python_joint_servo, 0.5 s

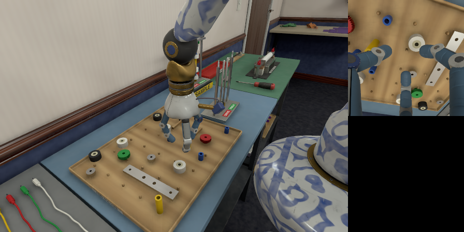R joints -28 23 -18 124 11 36 -71, 421 81 877, -1 -1 -100, 27 96 -1, 47, tips 0 -32 146, 27 15 147, -27 15 146. Torso joints 516. Base. Camera 184 442 1220, 50 -69 -52, -82 -57 -4
arm.servo_j([-0.495, 0.398, -0.309, 2.159, 0.194, 0.622, -1.246])
arm.gripper.move(0.047)
arm.move_thumb(0.000, -0.032, 0.146)
arm.move_index(0.027, 0.015, 0.147)
arm.move_middle(-0.027, 0.015, 0.146)
torso.move(0.516)
base.move(0.000, 0.000, 0.000)

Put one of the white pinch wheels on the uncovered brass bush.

arm.servo_j([-0.513, 0.460, -0.271, 2.159, 0.226, 0.556, -1.224])
arm.move_thumb(0.000, -0.031, 0.146)
arm.move_index(0.028, 0.016, 0.146)
